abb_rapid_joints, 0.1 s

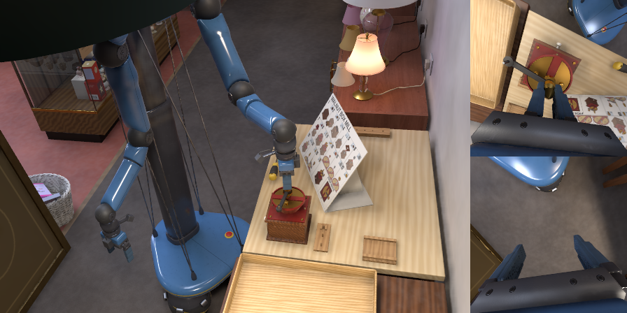R joints 77 -10 71 0 -61 0, 130 -448 702, 0 0 -100, 98 22 0, 94. L joints -21 40 61 0 -101 64, 623 10 1022, 1 0 -100, -68 73 0, 20. Torso joints 807. Base. Camera 1433 -910 2111, -60 52 -61, 71 70 -10
T_ROB_R: MoveAbsJ [77.5,-9.6,71.3,0.0,-61.4,-0.2], vmax, fine, tool0;
T_ROB_R: g_MoveTo 94.0;
T_ROB_L: MoveAbsJ [-20.7,40.4,60.6,-0.2,-100.7,63.5], vmax, fine, tool0;
T_ROB_L: g_MoveTo 19.8;
Set_torso [807.0];
Set_base [0.0,0.0,0.0];

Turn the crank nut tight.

T_ROB_R: MoveAbsJ [76.9,-9.6,71.3,-0.2,-61.6,0.4], vmax, fine, tool0;
T_ROB_L: MoveAbsJ [-20.7,40.2,58.2,-0.1,-98.2,63.4], vmax, fine, tool0;
T_ROB_L: g_MoveTo 0.0;
Set_torso [806.2];
Set_base [0.1,0.1,0.0];
